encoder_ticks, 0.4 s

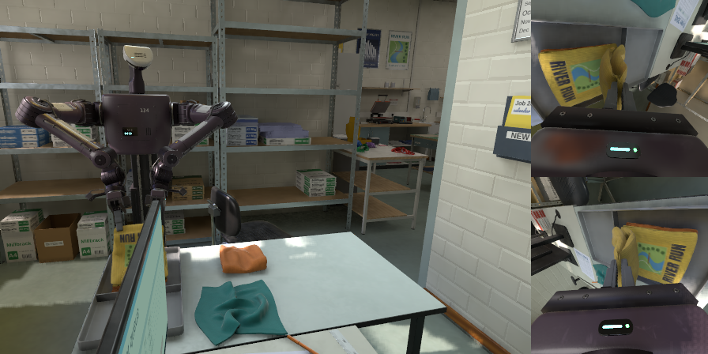R joints 97 22 -127 104 -37 -37 70, 551 -42 190, 62 14 -77, -78 0 -63, 6. L joints 95 30 -125 106 -35 -38 62, 552 76 189, 62 -14 -77, 78 0 62, 7. Torso joints 810. Base. Camera 1755 164 662, -94 25 -24, 26 97 2
3156,2299,608,3230,1625,1628,2848,6,3133,2393,626,3259,1655,1620,2754,7,810,0,0,2048

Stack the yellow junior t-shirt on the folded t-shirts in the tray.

3108,2320,620,3252,1648,1552,2811,5,3089,2410,632,3282,1691,1546,2713,6,810,0,0,2048
